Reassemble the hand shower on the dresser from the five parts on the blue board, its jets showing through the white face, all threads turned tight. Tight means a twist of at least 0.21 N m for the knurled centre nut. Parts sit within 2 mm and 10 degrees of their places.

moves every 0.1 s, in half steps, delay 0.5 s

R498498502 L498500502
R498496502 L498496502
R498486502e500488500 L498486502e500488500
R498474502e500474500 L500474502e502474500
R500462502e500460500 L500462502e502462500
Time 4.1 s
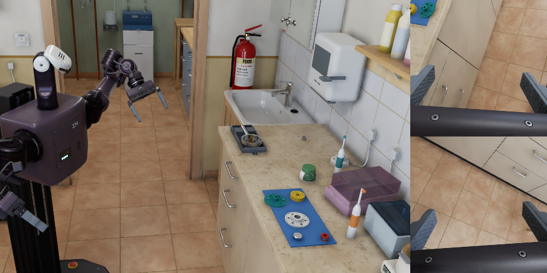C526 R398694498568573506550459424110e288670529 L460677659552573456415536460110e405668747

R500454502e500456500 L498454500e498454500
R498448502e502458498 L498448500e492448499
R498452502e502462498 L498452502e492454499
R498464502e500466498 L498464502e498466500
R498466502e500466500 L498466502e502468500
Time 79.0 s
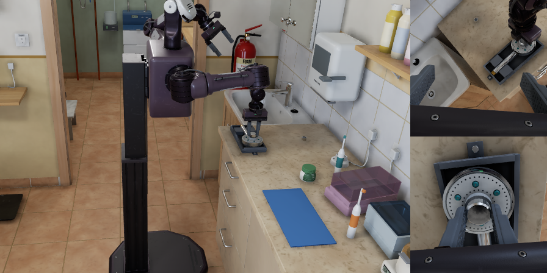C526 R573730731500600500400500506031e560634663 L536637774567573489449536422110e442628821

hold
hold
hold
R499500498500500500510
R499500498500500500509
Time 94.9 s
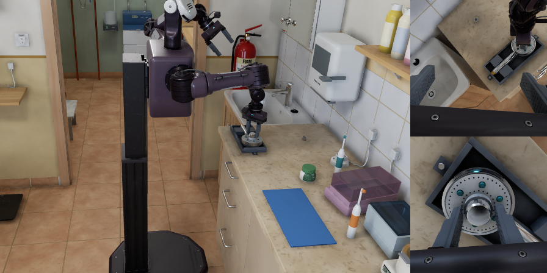C526 R572731731500600500405500532041e560631664 L536637774567573489449536422110e443628821

R497498497500392500500e494490508
R499498498500394500500e499500502
R499498498500394500500e501504502
R499498498502394499500e501502502
R498500499500394500500e499500502
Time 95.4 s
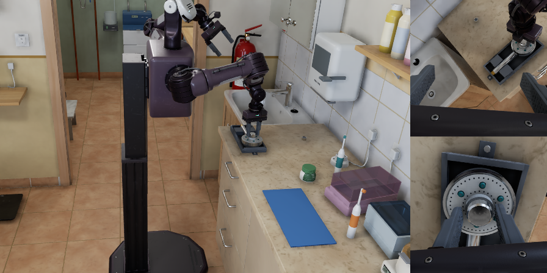C526 R572731731500600500418500443041e556622668 L536637774567573489449536422110e442628821

R497498497500394500500e497500505
R497498497500394500500e499500502
R499498498500394500500e501504502
R499498498500392500500e499502504
R498500499500392500500e499502502
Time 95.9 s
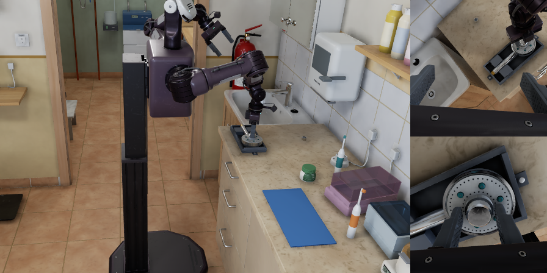C526 R573731731500600500505500400041e556622668 L536637774567573489449536422110e443628821

R497500497500394500500e500502500
R497498497500394500500e501504502
R498498499501392502500e501504502
R498498499501400502500
R499498498500438500500e497498505
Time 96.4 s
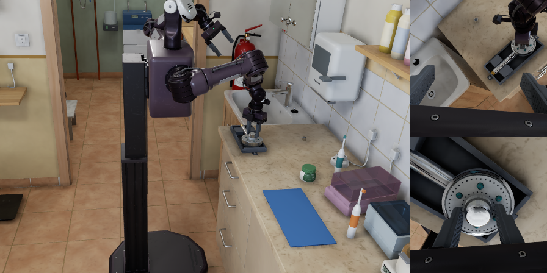C526 R572731731500600500588500453041e556622668 L536637774567573489449536422110e442628821

hold
hold
R499498496502500499460
hold
hold
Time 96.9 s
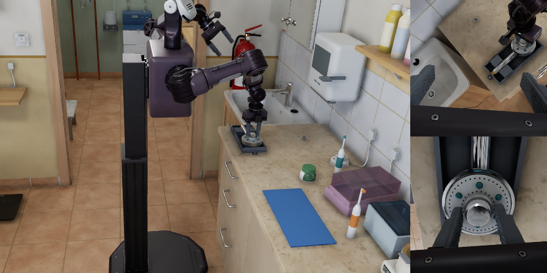C526 R572731731500600499593500537041e556621669 L536637774567573489449536422110e443628821

hold
R498500499
hold
R498500499500508500500
R498500499500544500500
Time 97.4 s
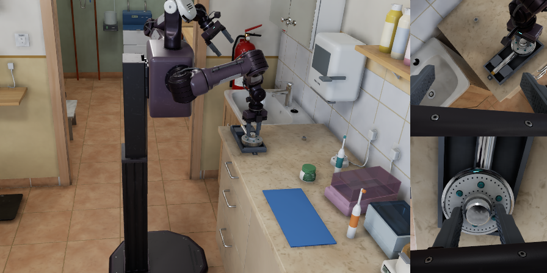C526 R572731731500600500592500539031e556622668 L536637774567573489449536422110e443628821

R498500499500584500500
R498500499500600500500
R498500499500604500500
R498500499500604500500
R498500499500604500500
R498500499500604500500e506528492
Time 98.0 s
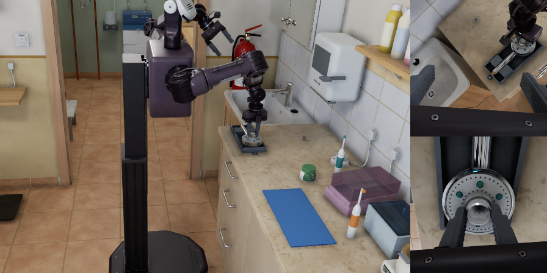C526 R572731731500600500599500516031e557625667 L536637774567573489449536422110e443628821

R499500498500604500500
R499502498500604500500e499512504
R499502498500604500500e498500507
R499502498499604498500e499504504
R499502498499604498500e498502507
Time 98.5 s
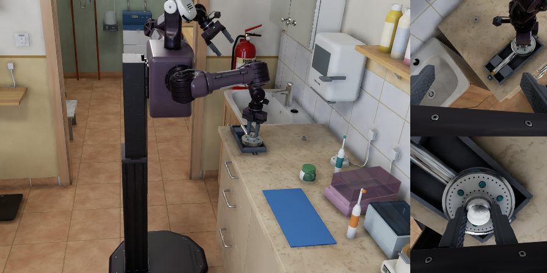C526 R572731731500600500568500427031e560633663 L536637774567573489449536422110e443628821

R499502498500604500500e498502507
R499502496500604500500e500502500
R499502496500604500500e500502500
R499502496500604500500e499506504
R499502496500604500500e499502504 Le498500501
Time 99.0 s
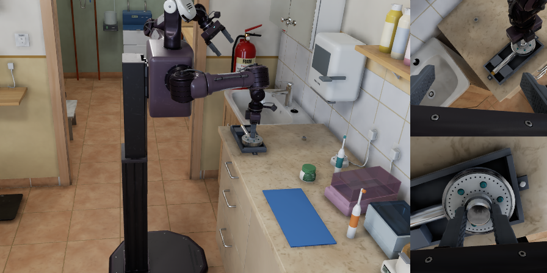C526 R572731731500600500475500403031e560634663 L536637774567573489449536422110e443628821

R499502496500602500500e499502504
R497502497500602500500e499502502
R497502497500604500500e498502507
R499504496500606500500e499506504
R501502498500598500500e498502507
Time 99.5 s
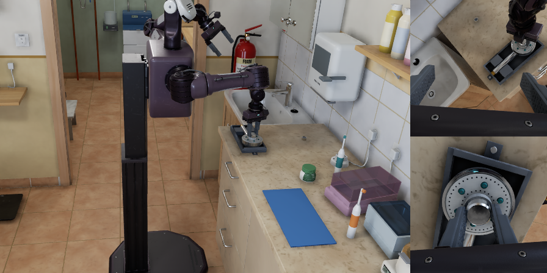C526 R572731731500600500405500468031e560635663 L536637774567573489449536422110e443628821

R501502498500562500500
hold
R499502496
hold
R499502496500502500525
